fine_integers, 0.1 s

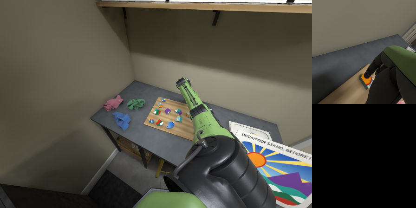R 417 -690 98, 3 -7 -100, -63 -77 3, 40, tips 15 9 125, 15 85 125, 6 43 74, -10 40 66. Base. Head -40 45. Camera 125 -72 701, 54 -44 -72, -64 -77 0
41692,-69040,9827,29110,-10351,785,4047,1464,876,12460,1465,8519,12524,649,4329,7370,-977,4020,6594,0,0,0,-6979,7860

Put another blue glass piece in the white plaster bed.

39412,-65777,7719,28853,-13504,-1390,4080,1464,848,12459,1466,8537,12524,651,4391,7312,-975,4019,6603,-2,0,-2,-6952,7859
